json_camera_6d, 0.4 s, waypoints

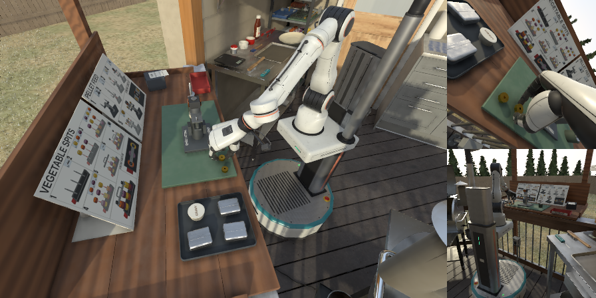R -7 33 895, -6 50 87, -98 13 -15, 10, tips 21 45 176, 22 87 177, 10 64 89, -15 61 80, -31 59 73. Base. Camera 1649, 0 -70 -71
{"arm": {"position": [-0.007, 0.033, 0.895], "rotation": [0.187, 0.858, -0.479, -0.980, 0.133, -0.146], "gripper": 0.010, "thumb": [0.021, 0.045, 0.176], "index": [0.022, 0.087, 0.177], "middle": [0.010, 0.064, 0.089], "ring": [-0.015, 0.061, 0.080], "little": [-0.031, 0.059, 0.073]}, "base": [0.000, 0.000, 0.000]}

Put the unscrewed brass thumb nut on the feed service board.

{"arm": {"position": [-0.007, 0.036, 0.899], "rotation": [0.187, 0.857, -0.481, -0.980, 0.131, -0.148], "gripper": 0.000, "thumb": [0.022, 0.051, 0.175], "index": [0.023, 0.081, 0.176], "middle": [0.010, 0.063, 0.090], "ring": [-0.015, 0.061, 0.080], "little": [-0.030, 0.058, 0.073]}, "base": [0.000, 0.000, 0.000]}
